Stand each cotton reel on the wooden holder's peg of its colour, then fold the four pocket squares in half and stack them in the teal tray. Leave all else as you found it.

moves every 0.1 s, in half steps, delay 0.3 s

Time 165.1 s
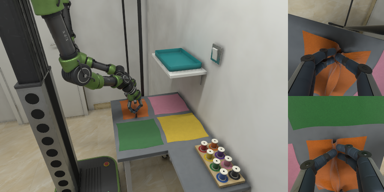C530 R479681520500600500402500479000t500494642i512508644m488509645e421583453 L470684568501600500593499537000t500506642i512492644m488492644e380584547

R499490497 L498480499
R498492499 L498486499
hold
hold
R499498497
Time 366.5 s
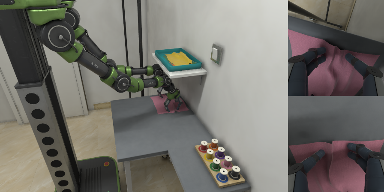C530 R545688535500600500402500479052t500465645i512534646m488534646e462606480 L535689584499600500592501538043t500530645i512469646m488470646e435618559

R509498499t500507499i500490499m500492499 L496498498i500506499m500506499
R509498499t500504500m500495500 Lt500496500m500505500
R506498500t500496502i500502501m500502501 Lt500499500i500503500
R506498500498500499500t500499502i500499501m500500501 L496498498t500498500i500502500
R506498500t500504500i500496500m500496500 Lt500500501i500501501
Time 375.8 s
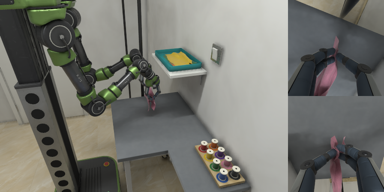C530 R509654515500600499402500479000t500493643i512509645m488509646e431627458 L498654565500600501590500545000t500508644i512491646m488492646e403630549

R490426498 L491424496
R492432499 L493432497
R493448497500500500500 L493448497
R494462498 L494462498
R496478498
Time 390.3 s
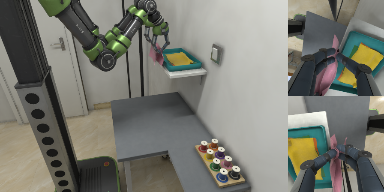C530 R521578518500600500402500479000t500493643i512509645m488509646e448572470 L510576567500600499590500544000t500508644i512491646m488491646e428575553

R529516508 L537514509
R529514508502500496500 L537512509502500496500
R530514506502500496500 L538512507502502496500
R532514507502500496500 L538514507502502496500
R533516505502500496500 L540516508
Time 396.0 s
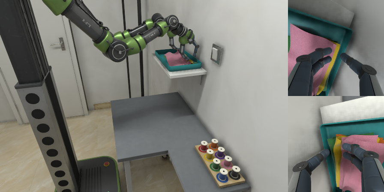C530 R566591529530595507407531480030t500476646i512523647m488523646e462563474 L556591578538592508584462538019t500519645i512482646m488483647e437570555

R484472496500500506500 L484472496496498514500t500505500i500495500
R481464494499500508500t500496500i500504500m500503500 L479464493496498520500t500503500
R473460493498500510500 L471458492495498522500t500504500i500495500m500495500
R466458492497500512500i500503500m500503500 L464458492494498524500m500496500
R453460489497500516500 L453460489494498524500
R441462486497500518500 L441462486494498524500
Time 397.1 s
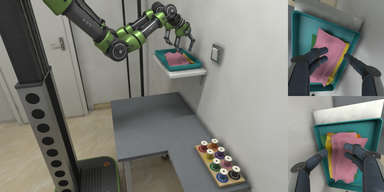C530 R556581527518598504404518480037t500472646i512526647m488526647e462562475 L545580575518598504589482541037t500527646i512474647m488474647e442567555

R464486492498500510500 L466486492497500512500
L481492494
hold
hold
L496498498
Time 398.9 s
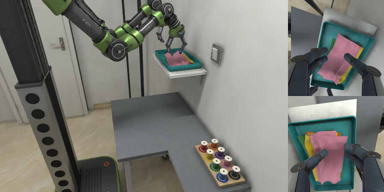C530 R544585528501600500402501479037t500472646i512526647m488526647e461562476 L533576573505600501590495542037t500527646i512474647m488473647e441568555

R503536499
R503526497
R508516497
R510510496
R515504495
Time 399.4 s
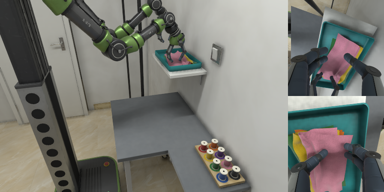C530 R544596531498600500402498479037t500472646i512526647m488526647e461562477 L533576573505600501590495542037t500527646i512474647m488473647e441568555

R515500495
R515498495
R515498495
R515498495
R515498495
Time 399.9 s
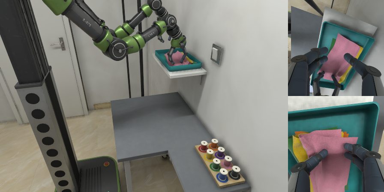C530 R547599530498600500402498479037t500472646i512526647m488526647e462562477 L533576573505600501590495542037t500527646i512474647m488473647e441568555

R510498496
hold
R502498496
hold
hold
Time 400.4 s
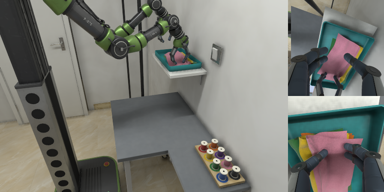C530 R550599530498600500402498479037t500472646i512526647m488526647e464560477 L533576573505600501590495542037t500527646i512474647m488473647e441568555

R498498499
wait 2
R498500499
R499500497
R501500498
R503500497
R505500498
R506500496
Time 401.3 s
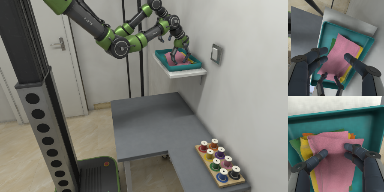C530 R551599530498600500402499479037t500472646i512526647m488526647e464560477 L533576573505600501590495542037t500527646i512474647m488473647e441568555

R508500497
R508500497
R506498496
R503498497
hold
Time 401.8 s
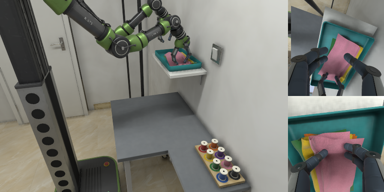C530 R552600530498600500402498479037t500472646i512526647m488526647e465559477 L533576573505600501590495542037t500527646i512474647m488473647e441568555

hold
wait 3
R499498497501500498500
R502498496500500496500
R502498496501500492500
R504496495503500488500
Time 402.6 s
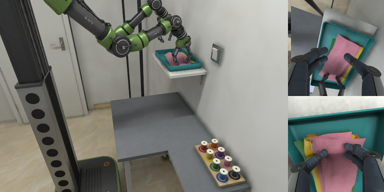C530 R553600530498600500402499479037t500472646i512526647m488526647e466558477 L533576573505600501590495542037t500527646i512474647m488473647e441568555

R504496495503500488500
R506496496502500490500
R508496497501500492500
R508498497500500494500
R508498497502500494500
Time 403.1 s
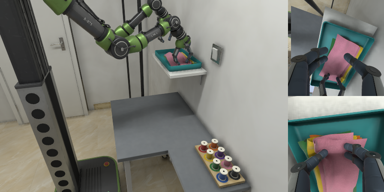C530 R555599529504600501402504479037t500472646i512526647m488526647e465560476 L533576573505600501590495542037t500527646i512474647m488473647e441568555

R506498496502500496500
hold
R501498498
hold
hold
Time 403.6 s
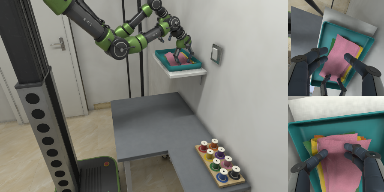C530 R557599529508600502402508479037t500472646i512526647m488526647e464560476 L533576573505600501590495542037t500527646i512474647m488473647e441568555

hold
R498500499501500498500
R499500497500500496500
R501500498
R503498497500500494500
R505498498
R508498497502500496500
R508498497502500496500
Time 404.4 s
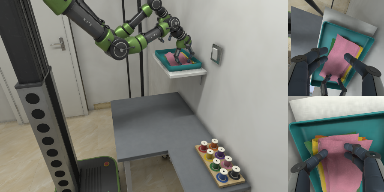C530 R557599529510600502403510479037t500472646i512526647m488526647e464561476 L533576573505600501590495542037t500527646i512474647m488473647e441568555

R508498497502500496500
R505498498502500496500
R503498497
hold
R501498498
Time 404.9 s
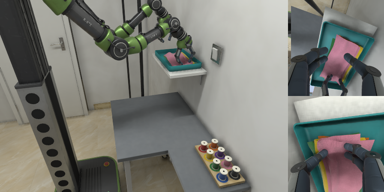C530 R559599529512599503403513479037t500472646i512527647m488526647e464561476 L533576573505600501590495542037t500527646i512474647m488473647e441568555

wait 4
R496496498
R497494497
R497488497
R495482496t500505500i500496500m500496500
R492482492507496505500i500495500m500495500
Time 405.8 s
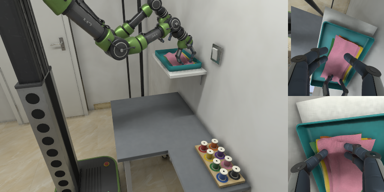C530 R560599529513599503403514480037t500472646i512527647m488526647e464561475 L533576573505600501590495542037t500527646i512474647m488473647e441568555

R488484488513492510500t500505500i500495500
R484492480522486516500t500501500i500499500m500499500
R480496476528482521500t500506498i500496499m500496499
R479500472533480525500t500502500i500498500m500498500
R477502473533480525500t500504499i500497499m500497499
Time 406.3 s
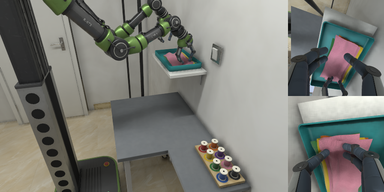C530 R559597528512599505403513479030t500476646i512523647m488523647e464561474 L533576573505600501590495542037t500527646i512474647m488473647e441568555

R481504477528484521500t500506498i500495499m500495499
R484508482522488516500t500499500i500500501m500500501
R489510489t500497501i500501501m500501501
R493512495507496505500
R496512498t500498501
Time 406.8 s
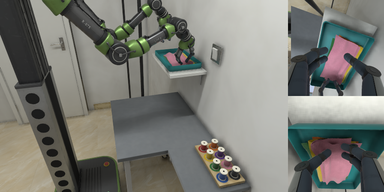C530 R555597524495597525405503468020t500482644i512519646m488519646e465564467 L533576573505600501590495542037t500527646i512474647m488473647e441568555

R496512498
R496510498
hold
hold
hold
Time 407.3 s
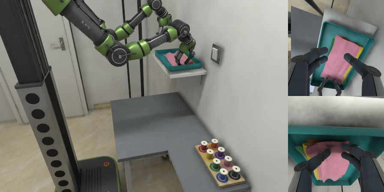C530 R554599523490595530406501465024t500479645i512520647m488520647e465564465 L533576573505600501590495542037t500527646i512474647m488473647e441568555

hold
hold
R498500499
R497502501i500501500
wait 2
R496500498
L498498499
hold
Ri500502501
R498500499500502500500t500498500i500504501m500502500
R500500500499504502500
R502500501499506502500t500496500i500507501m500503500
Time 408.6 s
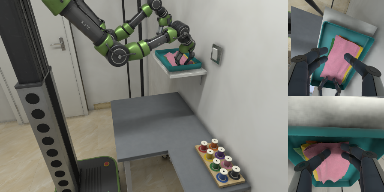C530 R554600523490595530406501465023t500479645i512519646m488520647e465564465 L533576573505600501590495542037t500527646i512474647m488473647e441568555

R502500501t500496500i500507501
R504500500500506500500t500494500i500509501m500504500
R503500499500506500500m500503500
R503500499500506500500t500494500i500509501m500504500
R503500499500506500500t500498500
R502500501t500500501i500507500
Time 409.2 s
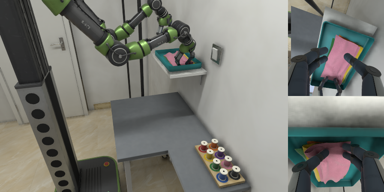C530 R554600523490595530405500468030t500475645i512523646m488522647e466564465 L533576573505600501590495542037t500527646i512474647m488473647e441568555

Rt500502500
hold
R498500499
Ri500502501
hold
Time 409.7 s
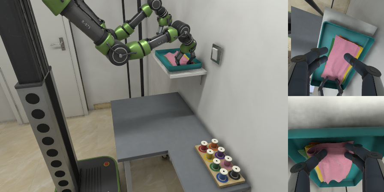C530 R556600523491595531404500471039t500472646i512529646m488527647e466563465 L533576573505600501590495542037t500527646i512474647m488473647e441568555

Ri500501501
Ri500500501
hold
R498500499t500498500i500502501m500502500
R500500500501502498500t500497500
R503500499t500495500i500504501m500503500
R504500500500504500500t500495500i500504501
R504500500500504500500t500496500i500506501m500504500
R504500500500504500500t500498500m500503500
Rt500497500i500506500m500504500
R502502501500504500500t500498500i500506500
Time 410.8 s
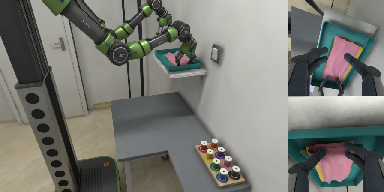C530 R556600523491595531404500472045t500468645i512531647m488529647e466563465 L533576573505600501590495542037t500527646i512474647m488473647e441567555

R502502501
Ri500504500
R498500499i500503500
Ri500502500
Ri500501500
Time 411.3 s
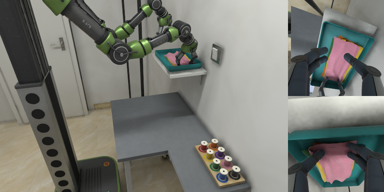C530 R558600524492595531403500475052t500465645i512536647m488534647e467562466 L533576573505600501590495542037t500527646i512474647m488473647e441567555

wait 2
R498498499t500499501i500501500
R498494499i500500501
R498488499
R498482499t500499500i500499500
R496476498
R494470498
R487462499495502496500i500499500
R480454500490504494500t500501500
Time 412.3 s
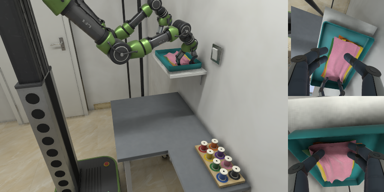C530 R558599524492595531403500475053t500465646i512536647m488534647e467562466 L533576573505600501590495542037t500527646i512474647m488473647e441568555

R471446501482506490500
R462440502476508490500
R454434502472508488500
R446432504470506489500
R444436505470502489500
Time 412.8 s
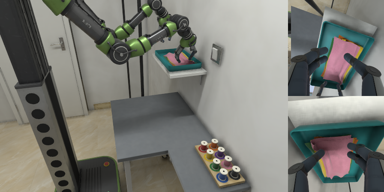C530 R556593524494596528403501476053t500464646i512534647m488534647e466563467 L533576573505600501590495542037t500527646i512474647m488473647e441568555

R448442504473502491500
R458454502479500493500
R470468500484500496500
hold
R490490498
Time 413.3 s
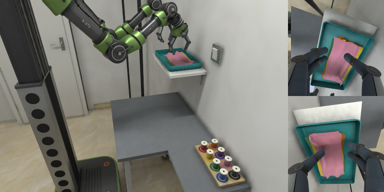C530 R547580524503600508402505479052t500465646i512534647m488534647e462563473 L533576573505600501590495542037t500527646i512474647m488473647e441568555

hold
hold
hold
hold
Lt500489501i500503502m500503502
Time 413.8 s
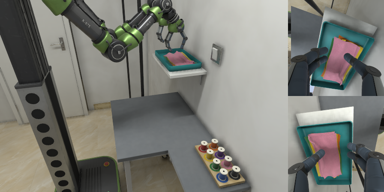C530 R543576524505600502402505479052t500465646i512534647m488534647e461563475 L533576573505600501590495542037t500527646i512474647m488473647e441567555

Lt500470502i500507506m500505506
Lt500451495i500511508m500509508
Lt500443483i500514506m500517505
Li500513503m500513503
Lm500509501
Lt500486491i500506500
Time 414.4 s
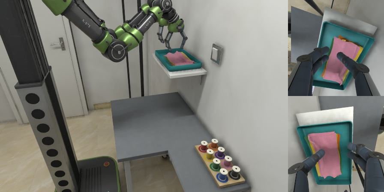C530 R543576524505600502402505479052t500465646i512534647m488534647e461563475 L533576573505600501590495542018t500510648i512476651m488475651e441568555

Lt500489492i500514495m500516495
Lt500500497i500520484m500519484
Lt500514501i500517466m500517466
Lt500519501i500508457m500508457
Li500503466m500503464
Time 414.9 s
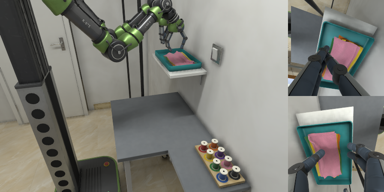C530 R543576524505600502402505479052t500465646i512534647m488534647e461563475 L533576573505600501590495542000t500478643i512476657m488476657e441568555

Lt500516505i500500479m500497478
Lt500518510i500500489m500499489
Lt500519512i500499492m500500492
Lm500500493
Lt500520514
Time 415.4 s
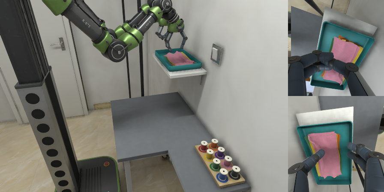C530 R543576524505600502402505479052t500465646i512534647m488534647e461563475 L533576573505600501590495542000t500475629i512487622m488487621e441568555

Lt500521515i500499494m500499494
Lt500522516m500499494
hold
Lt500523516i500498494
Lm500498494
hold
Lt500527520i500497495
Lt500526520i500497495
Lt500525518
Lt500535523i500494503m500495503
Lt500561529i500478522m500478522
Lt500587527i500451530m500451530
Lt500594519i500437524m500437524
Lt500590511i500438513m500438513
Lt500537491
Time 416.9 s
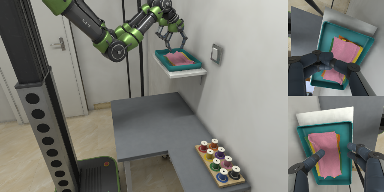C530 R543576524505600502402505479052t500465646i512534647m488534647e461563475 L533576573505600501590495542000t500480632i512487628m488487628e441568555

Lt500518493i500492497m500492497
Lt500509496m500497498
Lt500504498i500498499
L496502500i500501500
L493510501t500499500m500501500
